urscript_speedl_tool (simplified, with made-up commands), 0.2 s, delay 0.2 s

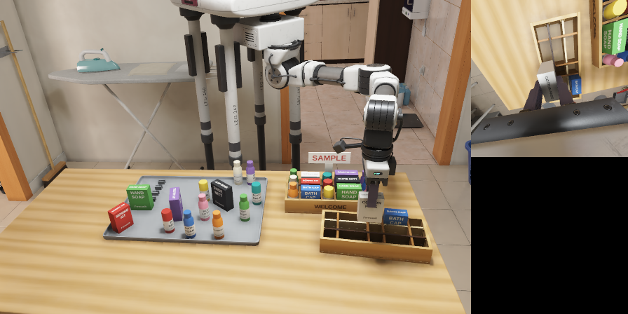R 293 589 804, 0 100 0, 19 0 98, 27. Base. Camera 759, -4 49 87, 100 7 0

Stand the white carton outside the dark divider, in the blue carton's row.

speedl(in_tool([-0.094, -0.007, 0.032, -0.05, -0.02, 0.08]), a=5)
rq_move(213)
set_base([0.000, 0.000, 0.00])
